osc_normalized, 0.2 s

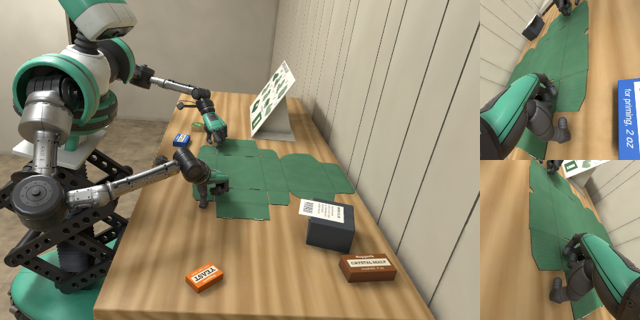R 478 -191 -1, 15 7 -99, 46 88 14, 28, tips 14 17 106, 16 78 108, 6 43 74, -10 40 66, -22 39 60. L 470 192 -1, 15 -7 -99, -47 87 -13, 29, tips 14 -17 107, 16 -78 108, 6 -44 74, -10 -40 66, -21 -39 60. Base. Camera 489 -1100 589, 6 90 -44, 100 -2 9

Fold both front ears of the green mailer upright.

[-0.003, 0.034, 0.028, 0.000, 0.000, 0.000, 0.37, 0.007, -0.004, 0.003, 0.000, 0.000, 0.000, 0.000, 0.000, 0.000, 0.000, 0.000, 0.000, 0.000, 0.000, 0.000, -0.002, -0.030, 0.026, 0.000, 0.000, 0.000, 0.36, 0.002, 0.007, 0.001, 0.000, 0.000, 0.000, 0.000, 0.000, 0.000, 0.000, 0.000, 0.000, 0.000, 0.000, 0.000, 0.000, 0.000, 0.000]
